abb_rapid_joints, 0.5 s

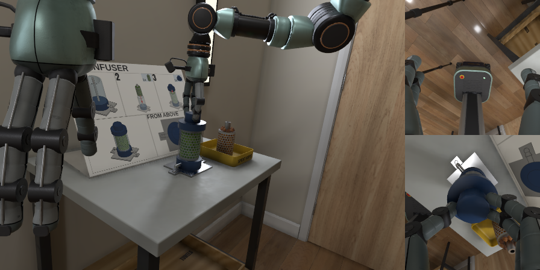R joints 9 30 83 30 -92 77, 460 -434 156, 0 0 -100, 16 -99 0, 34, tips 0 -27 145, 12 25 146, -12 25 146. L joints 57 -19 17 -11 -75 109, 622 30 188, 0 0 -100, 0 -100 0, 126, tips 0 75 145, 12 -74 147, -12 -74 147. Torso joints 925. Base. Camera 534 277 297, -14 -95 -27, -99 12 9
T_ROB_R: MoveAbsJ [8.6,30.1,83.0,29.8,-92.2,77.5], vmax, fine, tool0;
T_ROB_R: g_MoveTo 34.3;
T_ROB_R: Set_thumb [0.0,-26.6,144.7];
T_ROB_R: Set_index [11.5,24.9,145.8];
T_ROB_R: Set_middle [-11.5,24.7,145.8];
T_ROB_L: MoveAbsJ [56.6,-19.1,16.9,-10.8,-75.3,109.0], vmax, fine, tool0;
T_ROB_L: g_MoveTo 126.1;
T_ROB_L: Set_thumb [0.0,75.1,145.4];
T_ROB_L: Set_index [11.5,-74.1,146.5];
T_ROB_L: Set_middle [-11.5,-74.1,146.5];
Set_torso [924.8];
Set_base [0.0,0.0,0.0];

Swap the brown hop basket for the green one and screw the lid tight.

T_ROB_R: MoveAbsJ [8.8,30.1,82.8,29.7,-92.4,101.2], vmax, fine, tool0;
T_ROB_R: g_MoveTo 19.6;
T_ROB_R: Set_thumb [0.0,0.3,133.8];
T_ROB_R: Set_index [11.5,4.4,138.9];
T_ROB_R: Set_middle [-11.5,5.1,139.2];
Set_base [0.1,0.0,0.0];
